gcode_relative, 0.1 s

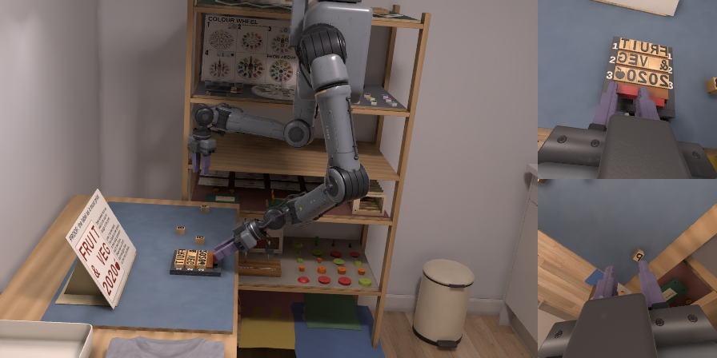R 400 -267 201, 0 0 -100, 82 -57 0, 33. L 286 134 76, 80 5 -60, 6 -100 -1, 29. Base. Camera 162 1800 920, -1 -94 -33, -100 -2 8

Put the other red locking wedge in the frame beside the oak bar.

T2 G91 G1 X0.0 Y0.0 Z-4.1 A0.0 B0.0 C0.0 S18.8
